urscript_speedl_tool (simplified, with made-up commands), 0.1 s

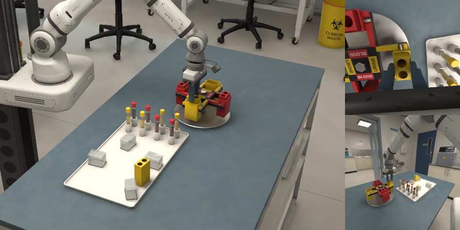R 109 962 1689, 0 100 0, -48 0 -88, 28. Base. Camera 1093, 2 53 85, 100 -3 0

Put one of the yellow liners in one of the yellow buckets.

speedl(in_tool([0.002, -0.003, 0.017, 0.00, 0.00, 0.00]), a=5)
rq_move(255)
set_base([0.000, 0.000, 0.00])
